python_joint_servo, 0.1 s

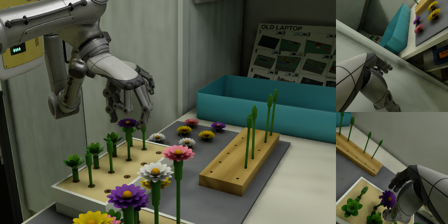R joints 52 73 -42 127 -126 92 -102, 526 -278 168, 0 -1 -100, 95 -31 0, 53, tips 13 16 134, 25 85 135, 7 86 135, -11 44 71. L joints -1 7 -45 139 -51 -110 25, 396 207 72, 11 37 -92, -95 -24 -21, 104, tips 9 10 133, 25 -112 135, 6 -113 135, -11 -113 131. Torso joints 712. Base. Camera 769 -1013 459, -19 92 -34, 98 20 -1
right.servo_j([0.915, 1.272, -0.732, 2.223, -2.205, 1.613, -1.781])
right.gripper.move(0.053)
right.move_thumb(0.013, 0.016, 0.134)
right.move_index(0.025, 0.085, 0.135)
right.move_middle(0.007, 0.086, 0.135)
right.move_ring(-0.011, 0.044, 0.071)
left.servo_j([-0.010, 0.117, -0.778, 2.431, -0.887, -1.928, 0.444])
left.gripper.move(0.104)
left.move_thumb(0.009, 0.010, 0.133)
left.move_index(0.025, -0.112, 0.135)
left.move_middle(0.006, -0.113, 0.135)
left.move_ring(-0.011, -0.113, 0.131)
torso.move(0.712)
base.move(0.000, 0.000, 0.000)

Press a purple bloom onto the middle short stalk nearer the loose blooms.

right.servo_j([0.916, 1.271, -0.732, 2.225, -2.204, 1.615, -1.780])
right.gripper.move(0.051)
right.move_thumb(0.013, 0.019, 0.134)
right.move_index(0.025, 0.084, 0.135)
right.move_middle(0.007, 0.085, 0.135)
